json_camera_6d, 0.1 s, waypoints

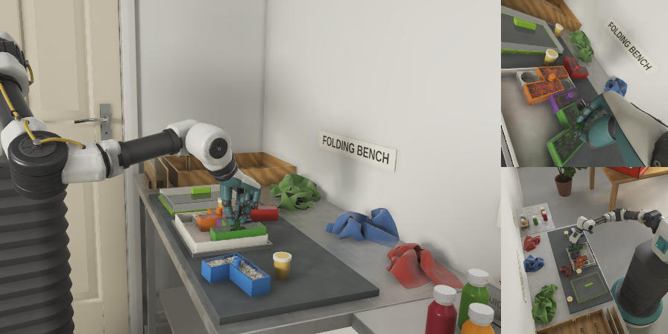R -33 122 1047, 0 97 22, 62 -18 77, 8, tips 14 33 124, 24 55 126, 6 58 125, -10 42 58, -22 41 52. Base. Camera 421, 3 -98 -21
{"arm": {"position": [-0.033, 0.122, 1.047], "rotation": [-0.786, -0.140, 0.602, 0.618, -0.176, 0.766], "gripper": 0.008, "thumb": [0.014, 0.033, 0.124], "index": [0.024, 0.055, 0.126], "middle": [0.006, 0.058, 0.125], "ring": [-0.010, 0.042, 0.058], "little": [-0.022, 0.041, 0.052]}, "base": [0.000, 0.000, 0.000]}

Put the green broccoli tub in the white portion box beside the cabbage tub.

{"arm": {"position": [-0.033, 0.131, 1.048], "rotation": [-0.787, -0.139, 0.601, 0.617, -0.172, 0.768], "gripper": 0.000, "thumb": [0.015, 0.041, 0.123], "index": [0.022, 0.050, 0.123], "middle": [0.006, 0.056, 0.124], "ring": [-0.010, 0.043, 0.057], "little": [-0.022, 0.042, 0.052]}, "base": [0.000, 0.000, 0.000]}
